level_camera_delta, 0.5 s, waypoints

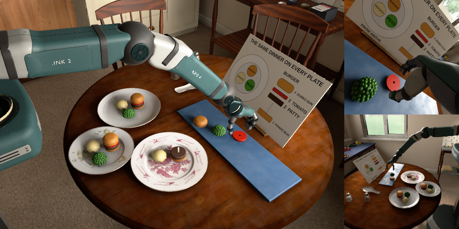R 253 758 796, 0 100 0, 90 0 43, 62, tips 15 8 124, 24 86 125, 7 85 125. Base. Camera 817, 0 65 76, 100 0 0

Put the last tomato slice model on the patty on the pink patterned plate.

R505504503500500499501t500500500i500500500 B500500500
